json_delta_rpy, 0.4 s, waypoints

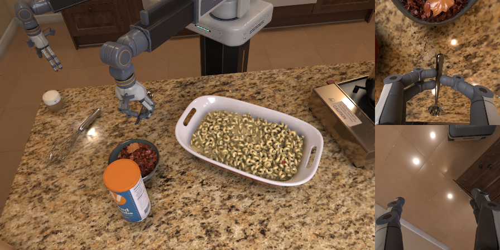R 644 -387 895, 0 0 -100, 0 100 0, 126, tips 0 -75 146, 12 74 147, -12 74 147. L 667 274 984, -5 8 -100, 56 -82 -10, 5, tips 0 13 129, 12 -9 130, -12 -9 131. Camera 1046 868 1712, -46 -46 -76, -65 75 -6

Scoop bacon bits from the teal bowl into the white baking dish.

{"right": {"position": {"x": 0.2, "y": 0.0, "z": 0.0}}, "left": {"position": {"x": 29.8, "y": -5.9, "z": 33.7}, "rotation": {"roll": 8.9, "pitch": -4.3, "yaw": -21.6}, "grip": 0.00, "thumb": {"thumb_x": 0.0, "thumb_y": -2.2, "thumb_z": -1.5}, "index": {"index_x": 0.0, "index_y": 1.4, "index_z": -0.7}, "middle": {"middle_x": 0.0, "middle_y": 3.8, "middle_z": -2.7}}}
